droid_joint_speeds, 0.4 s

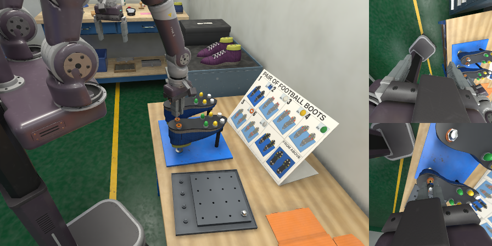R joints 8 10 63 86 1 21 -97, 379 -232 202, 1 1 -100, 100 -3 0, 16. L joints -9 17 -6 128 0 41 44, 370 138 391, 0 0 -100, 57 -82 0, 94. Torso joints 890. Base. Camera -140 -749 724, 58 53 -62, 69 -72 3

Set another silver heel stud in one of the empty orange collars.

[0.00, 0.04, 0.01, -0.02, 0.00, -0.02, 0.00, 1.00, 0.00, 0.00, 0.00, 0.00, 0.00, 0.00, 0.00, 0.00, 0.000, 0.000, 0.000, 0.000]
